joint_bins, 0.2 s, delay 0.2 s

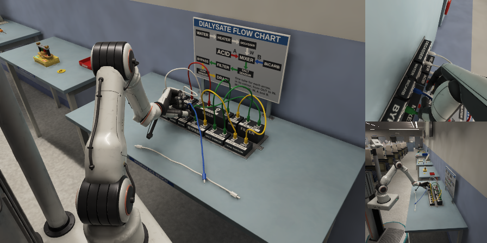R joints -51 38 111 -157 55 70, 625 456 81, 90 -24 -37, 26 97 1, 9, tips 24 45 154, 25 89 156, 9 61 105, -14 57 94, -31 56 84. Torso joints 524. Base. Camera -34 -521 836, 44 69 -57, 82 -56 -5

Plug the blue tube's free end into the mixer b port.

121 121 134 136 130 123 17 128 128 128 128 128 128 128 128 128 128 128 128 128 128 128 128 128 128 128
